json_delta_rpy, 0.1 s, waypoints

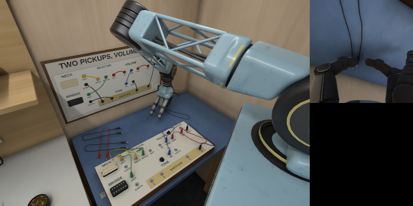R 603 -448 43, 0 1 -100, 1 100 1, 19, tips 0 -22 158, 30 124 157, 0 20 160, -30 125 157. Base. Camera 182 341 724, 44 -68 -59, -84 -55 2

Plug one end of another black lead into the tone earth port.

{"arm": {"position": {"x": 0.0, "y": 0.0, "z": -25.0}, "rotation": {"roll": 0.2, "pitch": 0.2, "yaw": 0.3}, "thumb": {"thumb_x": 0.0, "thumb_y": 0.1, "thumb_z": 0.0}, "index": {"index_x": 0.0, "index_y": -0.1, "index_z": -0.1}, "middle": {"middle_x": 0.0, "middle_y": 0.5, "middle_z": -0.1}, "ring": {"ring_x": 0.0, "ring_y": 0.7, "ring_z": -0.1}}, "base": {"forward": 0.2, "left": 0.0, "turn_left": 0.1}}
